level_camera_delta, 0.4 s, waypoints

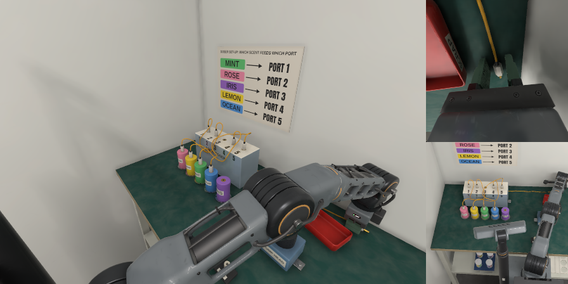R 436 513 408, 13 99 11, 76 -17 63, 32. Base. Camera 530, -1 47 88, 100 2 0

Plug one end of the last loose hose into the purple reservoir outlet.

R500500500500500500470
